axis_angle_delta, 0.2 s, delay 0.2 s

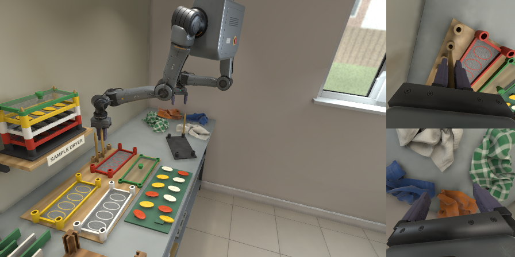R 339 -260 982, 0 0 -100, 57 82 0, 94. L 418 417 922, 0 0 -100, -87 -50 0, 17. Base. Camera -495 1159 1546, 39 -81 -43, -87 -48 11

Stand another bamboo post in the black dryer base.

left position: 0.0 0.0 1.5; rotation: 0.43 -0.79 0.44 0.1; gripper: 0.0
base: 0.0 0.0 0.0
